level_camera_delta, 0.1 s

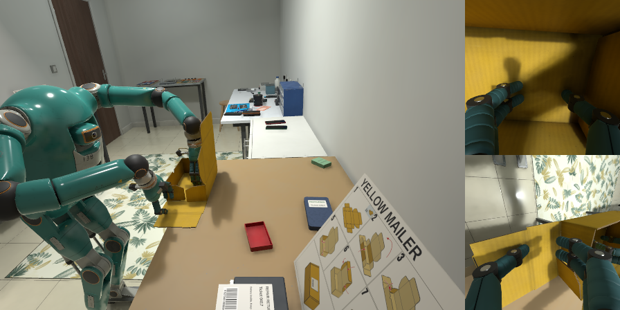R -273 518 812, 12 86 49, 9 -50 86, 41, tips 0 -29 146, 12 29 146, -12 28 147. L -185 538 1034, -1 100 -1, 10 1 99, 60, tips 0 39 145, 12 -39 147, -12 -37 147. Base. Camera 1357, -3 39 92, 100 7 0

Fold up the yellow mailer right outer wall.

R455509484502506490504t500498500i500502500m500502500 L500514502501500501508t500504501i500500501m500492501 B500500500
